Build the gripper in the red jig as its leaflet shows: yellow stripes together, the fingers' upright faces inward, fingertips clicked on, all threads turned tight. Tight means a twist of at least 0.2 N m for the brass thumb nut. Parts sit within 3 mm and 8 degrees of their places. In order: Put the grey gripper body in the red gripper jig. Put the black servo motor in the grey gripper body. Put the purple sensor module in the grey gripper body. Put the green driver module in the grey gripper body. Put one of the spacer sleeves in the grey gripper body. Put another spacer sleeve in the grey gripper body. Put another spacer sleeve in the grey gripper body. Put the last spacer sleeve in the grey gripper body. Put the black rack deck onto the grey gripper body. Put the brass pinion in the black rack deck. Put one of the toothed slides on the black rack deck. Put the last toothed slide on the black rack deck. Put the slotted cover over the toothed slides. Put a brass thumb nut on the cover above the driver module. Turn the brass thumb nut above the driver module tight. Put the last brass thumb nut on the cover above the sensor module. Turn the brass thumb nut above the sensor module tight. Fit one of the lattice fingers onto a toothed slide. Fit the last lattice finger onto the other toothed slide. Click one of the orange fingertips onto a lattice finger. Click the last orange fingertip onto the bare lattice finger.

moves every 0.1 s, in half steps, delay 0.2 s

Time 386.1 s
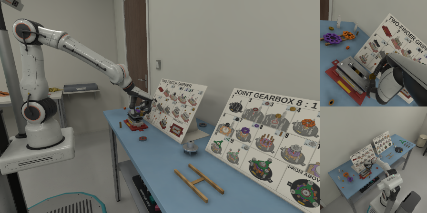C515 R472581485500600501580500560004t527549653i525586656m509564589r485561579l469559572e356471455

hold
R498498501t502515493i503484493
hold
R498498501
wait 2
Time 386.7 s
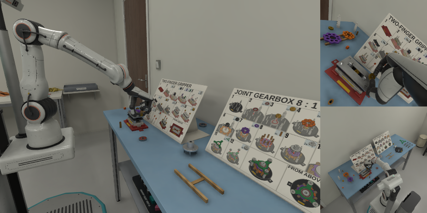C515 R472581485500600501580500560003t528549653i525585656m509564589r485561579l469559572e356471455

Rt501509496i502491496
Rt500501500i500499500r501500500l499500500
Rt500499500i500501500
Rt500499500i500501500
Rt501498499i500501499
Rt501498499i500502499r499500500l501500500
Rt499492500i499508499m500499505r499498503l502498503
Rt497490501i499509500m500498510r499497509l501499505
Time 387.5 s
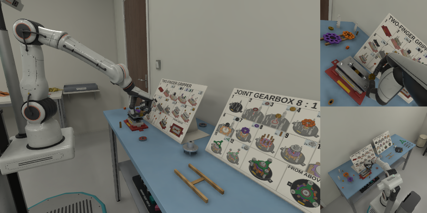C515 R472581485500600501580500560008t528546653i525588657m509564589r487561579l468559572e356471455

Rt497494501i499505500m500497511r500499507l501499504
Rm500500509r500499504l501498507
Rt499501500i500499500m500501506r500500503l501498506
Ri500499500m500501504l501499506
